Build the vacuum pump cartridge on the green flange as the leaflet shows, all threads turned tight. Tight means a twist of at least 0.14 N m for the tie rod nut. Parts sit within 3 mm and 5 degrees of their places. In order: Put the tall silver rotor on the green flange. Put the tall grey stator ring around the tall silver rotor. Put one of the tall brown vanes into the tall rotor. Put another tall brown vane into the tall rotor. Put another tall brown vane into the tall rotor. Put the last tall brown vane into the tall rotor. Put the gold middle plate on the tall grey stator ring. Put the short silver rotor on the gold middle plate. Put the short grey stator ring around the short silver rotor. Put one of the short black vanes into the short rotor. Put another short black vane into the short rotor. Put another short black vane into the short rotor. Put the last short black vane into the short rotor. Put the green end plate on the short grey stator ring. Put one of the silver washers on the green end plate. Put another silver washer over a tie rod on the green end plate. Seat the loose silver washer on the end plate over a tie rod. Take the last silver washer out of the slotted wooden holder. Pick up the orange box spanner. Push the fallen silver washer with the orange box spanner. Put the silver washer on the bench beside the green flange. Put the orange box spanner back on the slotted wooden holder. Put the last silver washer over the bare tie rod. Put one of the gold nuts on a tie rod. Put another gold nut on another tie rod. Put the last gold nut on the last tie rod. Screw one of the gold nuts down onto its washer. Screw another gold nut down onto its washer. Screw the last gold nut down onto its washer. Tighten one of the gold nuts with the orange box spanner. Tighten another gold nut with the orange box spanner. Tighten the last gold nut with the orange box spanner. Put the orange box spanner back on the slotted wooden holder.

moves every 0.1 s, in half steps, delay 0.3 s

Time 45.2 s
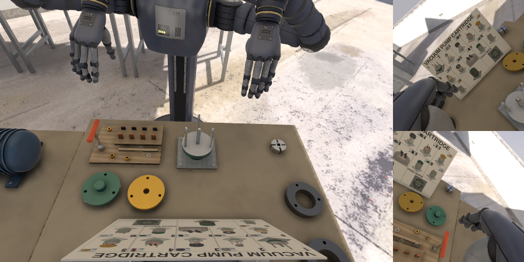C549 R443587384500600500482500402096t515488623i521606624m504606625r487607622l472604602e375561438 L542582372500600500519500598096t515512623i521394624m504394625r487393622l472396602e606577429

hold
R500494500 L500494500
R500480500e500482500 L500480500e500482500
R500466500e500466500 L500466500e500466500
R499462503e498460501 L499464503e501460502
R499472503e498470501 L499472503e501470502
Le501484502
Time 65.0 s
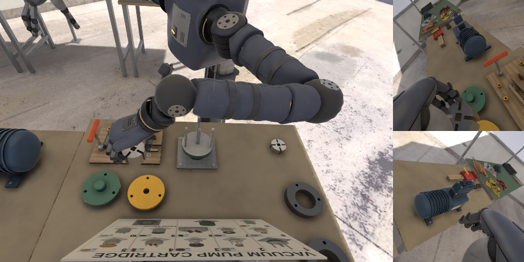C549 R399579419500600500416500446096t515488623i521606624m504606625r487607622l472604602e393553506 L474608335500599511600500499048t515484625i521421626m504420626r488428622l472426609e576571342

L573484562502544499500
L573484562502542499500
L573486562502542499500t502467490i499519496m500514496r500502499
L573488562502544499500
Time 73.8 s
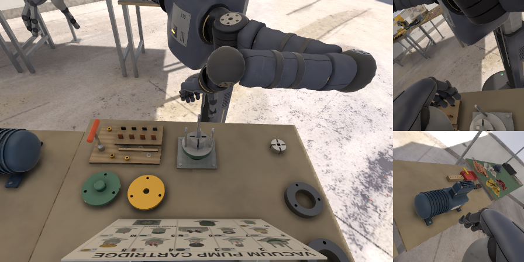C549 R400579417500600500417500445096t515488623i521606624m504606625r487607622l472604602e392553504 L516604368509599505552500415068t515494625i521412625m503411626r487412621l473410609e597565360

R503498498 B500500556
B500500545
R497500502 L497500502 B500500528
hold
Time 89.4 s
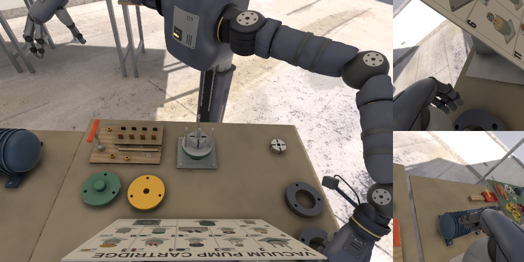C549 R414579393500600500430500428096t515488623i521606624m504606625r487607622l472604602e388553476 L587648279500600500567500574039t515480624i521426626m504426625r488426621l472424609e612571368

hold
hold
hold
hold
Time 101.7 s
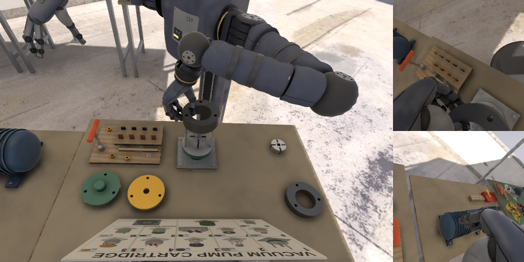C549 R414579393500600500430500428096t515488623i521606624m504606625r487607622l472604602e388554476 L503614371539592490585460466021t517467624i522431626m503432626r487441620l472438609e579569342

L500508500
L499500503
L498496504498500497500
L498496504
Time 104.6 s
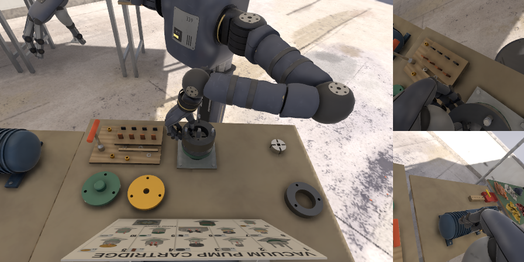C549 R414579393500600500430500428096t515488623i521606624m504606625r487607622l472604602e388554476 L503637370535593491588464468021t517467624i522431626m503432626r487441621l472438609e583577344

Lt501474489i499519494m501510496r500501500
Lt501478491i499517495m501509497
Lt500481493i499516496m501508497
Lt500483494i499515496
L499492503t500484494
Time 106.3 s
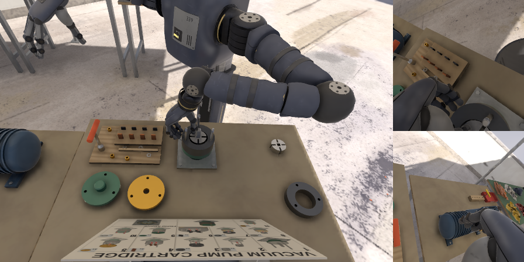C549 R414579393500600500430500428096t515488623i521606624m504606625r487607622l472604602e388554476 L503634370534593490588464468031t516475624i521428625m504429625r487431621l472429609e583576344

L500444500e498478501
L500448500
L501458502
L499476503
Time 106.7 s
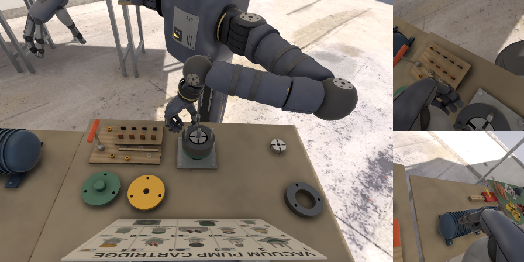C549 R414579393500600500431500428096t515488623i521606624m504606625r487607622l472604602e388553476 L503623370534593490588465468030t515476624i521430625m504430625r487431621l472429609e583572344

hold
hold
L500500500
hold
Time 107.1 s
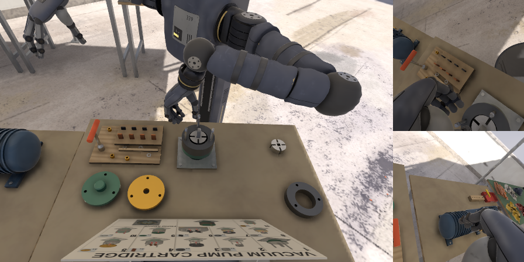C549 R414579393500600500430500428096t515488623i521606624m504606625r487607622l472604602e388553476 L503617371534593490588464468030t515476624i521430625m504430625r487431621l472429609e583570344

hold
L499500498
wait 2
L502500499
hold
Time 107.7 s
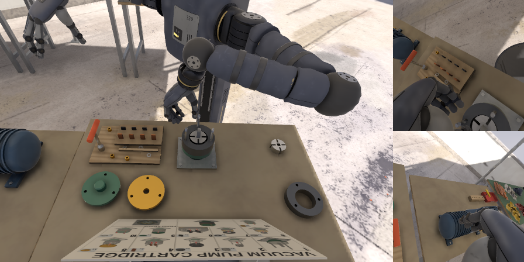C549 R414579393500600500430500428096t515488623i521606624m504606625r487607622l472604602e388553476 L503617370535593490588464468030t515476624i521430625m504430625r487431621l472429609e582571344

L500500500
L498490501
L500474500
L500458500
L500450500
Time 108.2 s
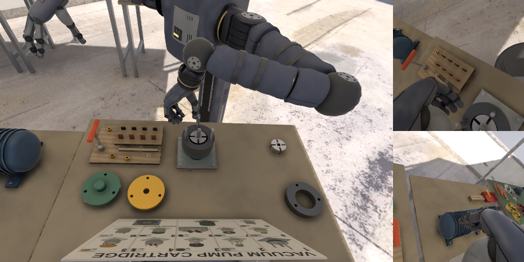C549 R414579393500600500430500428096t515488623i521606624m504606625r487607622l472604602e388553476 L503617370535593490588464467030t515476624i521430625m504430625r487431621l472429609e582570344

L500454500
L500464500
L501476502
hold
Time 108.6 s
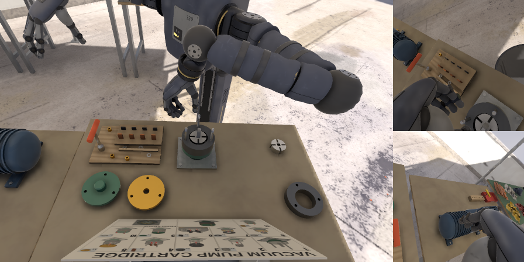C549 R414579393500600500430500428096t515488623i521606624m504606625r487607622l472604602e388553476 L503607370534593490588464468030t515476624i521430625m504430625r487431621l472429609e581568343

L500498500
hold
hold
R500496500 L500498500
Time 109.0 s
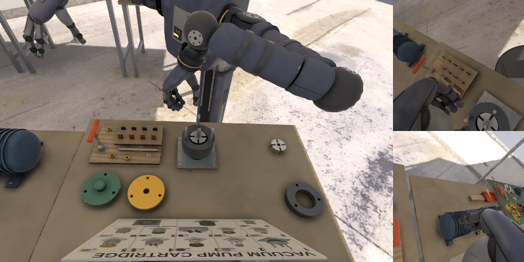C549 R414579393500600500430500428096t515488623i521606624m504606625r487607622l472604602e388553476 L503604370534593490588464467030t515476624i521430625m504430625r487431621l472429609e581567343

R500486500e500488500 L500488500e501484502
R500474500e500474500 L500474500e501468502
R501462502e500462500 L501460502e500462500
R501452502e500456500 L501452502e500458500
R501448502e502454499 L500450500e497456499
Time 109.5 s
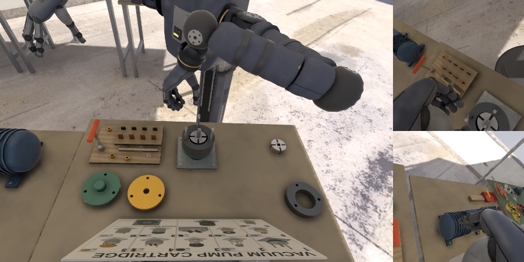C549 R414577393500600500430500428096t515488623i521606624m504606625r487607622l472604602e388550476 L503602370535593490588464467030t515476624i521430625m504430625r487431621l472429609e581564343

R500456500e500458500 L500456500e499458498
R500458500e500458500 L500458500e500458500
R500458500e500458500 L500458500e500458500
R500458500e500458500 L500460500e500458500
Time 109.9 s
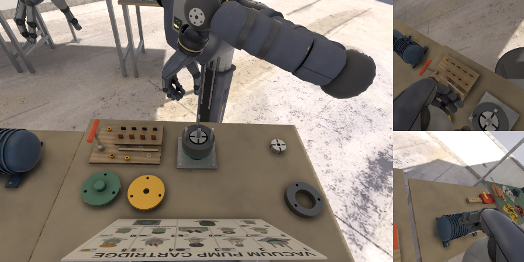C549 R414565393500600500431500428096t515488623i521606624m504606625r487607622l472604602e388541475 L503590370534593490588464467030t515476624i521430625m504430625r487431621l472429609e581554343

R500458500e500458500 L500458500e500458500
R500458500e500458500 L500458500e500458500
R500460500e500458500 L498460501e500458500
R500460500e500460500 L499460503e500458500
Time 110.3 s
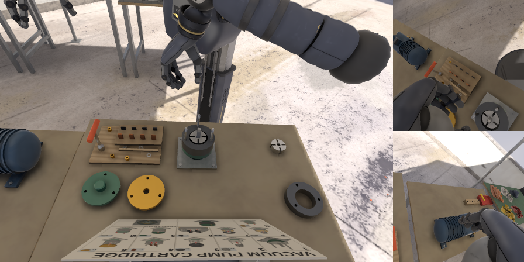C549 R414557393500600500430500428096t515488623i521606624m504606625r487607622l472604602e388531475 L503582370535593490588464467030t515476624i521430625m504430625r487431621l472429609e581545343

R499462503e500462500 L501460502e500462500
R501466502e498464501 L500466500e503464501
R500478500e498472501 L500478500e504468502
hold
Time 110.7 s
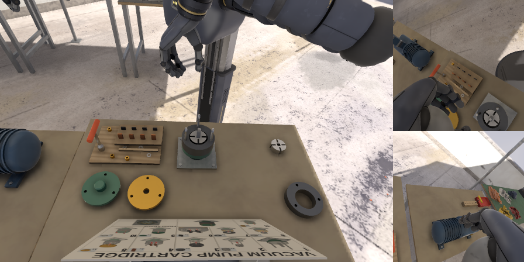C549 R414547393500600500431500428096t515488623i521606624m504606625r487607622l472604602e388522475 L503572370534593490588464467030t515476624i521430625m504430625r487431621l472429609e580536343

hold
hold
hold
hold
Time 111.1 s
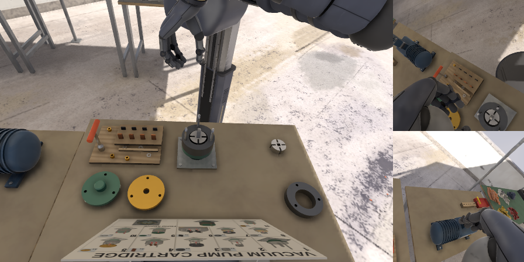C549 R414544393500600500430500428096t515488623i521606624m504606625r487607622l472604602e388519476 L503569370534593490588464467030t515476624i521430625m504430625r487431621l472429609e581532343

B500500501
B500500509
B500500522
L502500499 B500500537
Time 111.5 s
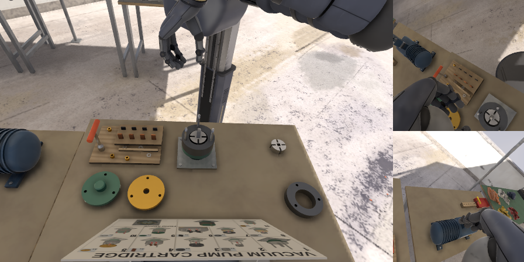C549 R414544393500600500431500428096t515488623i521606624m504606625r487607622l472604602e388519476 L503569370534593490588464468030t515476624i521430625m504430625r487431621l472429609e581532343

R505498497 L505500497 B500500549
B500500559
L504500499 B500500566
R503500501 B500500571
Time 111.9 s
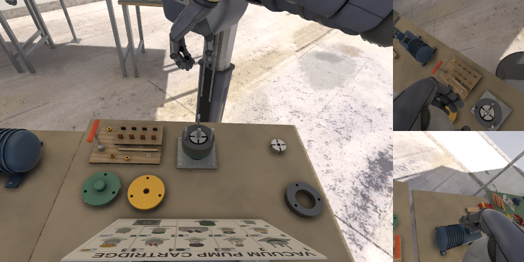C549 R422544383500600500438500421096t515488623i521606624m504606625r487607622l472604602e388519462 L513569369535593494590464477030t515476624i521430625m504430625r487430621l472429609e593532350

B500500572
B500500570
B500500565
B500500558
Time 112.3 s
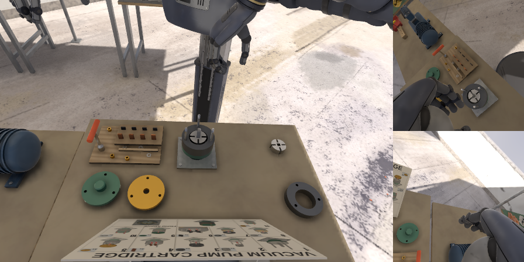C549 R446544362500600500459500409096t515488623i521606624m504606625r487607622l472604602e393519435 L537569371536593503593464499030t515476624i521430625m504430625r487430621l472429609e617532369

B500500548
B500500536
R496498501 B500500522
L496498501
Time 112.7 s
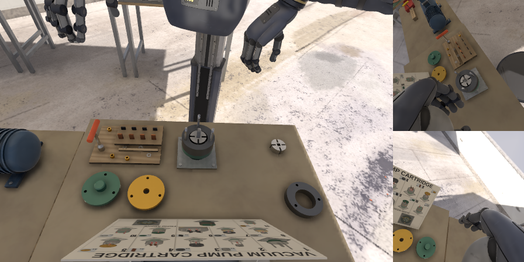C549 R465544352500600500474500403096t515488623i521606624m504606625r487607622l472604602e401519413 L554569376535593508592465514030t515476624i521430625m504430625r487430621l472429609e634532389

R494500502
hold
L497500499
hold
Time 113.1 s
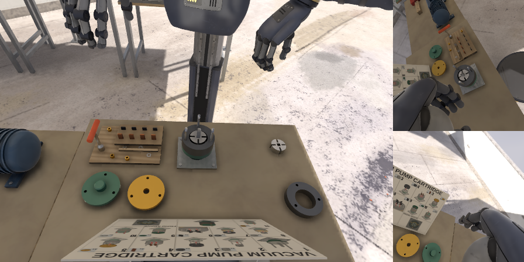C549 R468544351500600500477500403096t515488623i521606624m504606625r487607622l472604602e403519408 L556569377534593509592464517030t515476624i521430625m504430625r487430621l472429609e637532393

hold
hold
hold
hold
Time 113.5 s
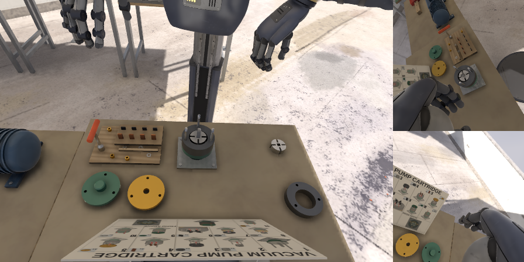C549 R468544351500600500477500403096t515488623i521606624m504606625r487607622l472604602e403519409 L555569376535593509592464517030t515476624i521430625m504430625r487430621l472429609e636532393

Lt500501501i500498501m500501499
Lt500510502i499488502m500510494r501506497l501501500
Lt500522502i497476501m501522477r501519485l504515494
Lt500530499i495470498m502522462r502529465l507531477
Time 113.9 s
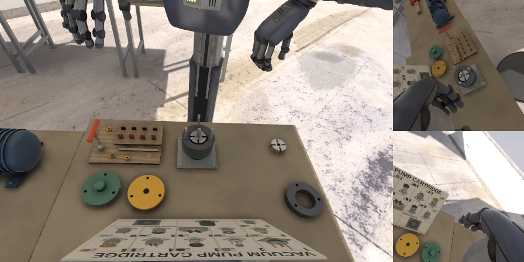C549 R467544351500600500477500403096t515488623i521606624m504606625r487607622l472604602e403519409 L555569376535593509592464517032t515477625i521429626m504431624r487431621l472429609e636532393

Lt500526497i495477496m501512462r502521456l506530459
Li497488497m501504474r502509466l502514460
Lm501501489r501500481
Lm501501495l500499494
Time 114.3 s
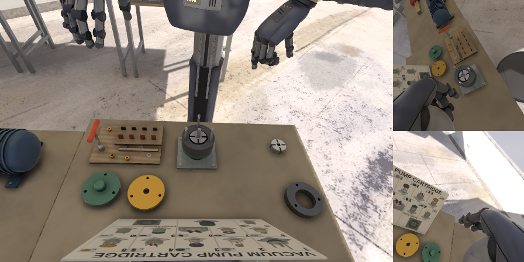C549 R468544351500600500477500403096t515488623i521606624m504606625r487607622l472604602e403519409 L555569376535593509592464517064t515506625i516398625m505455587r489460586l479460585e636532393

Lt501500500i500503501r500499496l500500497
L493504500500498500500t500491501i500514502
L481508501499494503500t500487501i500516501r500500499
L472514502498490504500t500486500i500513500
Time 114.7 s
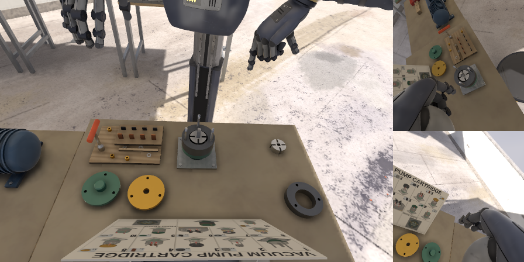C549 R468544351500600500477500403096t515488623i521606624m504606625r487607622l472604602e403519409 L555569376535593509592464517071t515512623i515395624m507456575r490460567l479461562e636532393

L467516501498488504500t500488500i500511500
L461518503498486504500t500487500i500513500
L457520500498484504500t500486500i500512500
L451524499496482505500t500488500i500512500
